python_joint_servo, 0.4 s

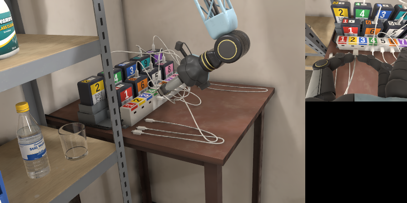R joints 11 78 -1 127 -5 -81 89, 620 -100 114, 83 -9 -56, -11 -99 -1, 8, tips 0 -18 159, 30 125 157, 0 13 161, -30 125 157. Torso joints 821. Base. Camera 191 822 484, 43 -82 -37, -90 -43 -9
arm.servo_j([0.199, 1.359, -0.020, 2.222, -0.093, -1.419, 1.558])
arm.gripper.move(0.008)
arm.move_thumb(0.000, -0.018, 0.159)
arm.move_index(0.030, 0.125, 0.157)
arm.move_middle(0.000, 0.013, 0.161)
arm.move_ring(-0.030, 0.125, 0.157)
torso.move(0.821)
base.move(0.000, 0.000, 0.000)

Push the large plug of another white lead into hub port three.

arm.servo_j([0.215, 1.569, -0.045, 2.081, -0.098, -1.723, 1.524])
arm.gripper.move(0.000)
arm.move_thumb(0.000, -0.003, 0.150)
arm.move_index(0.030, 0.126, 0.156)
arm.move_middle(0.000, -0.010, 0.146)
arm.move_ring(-0.030, 0.125, 0.156)
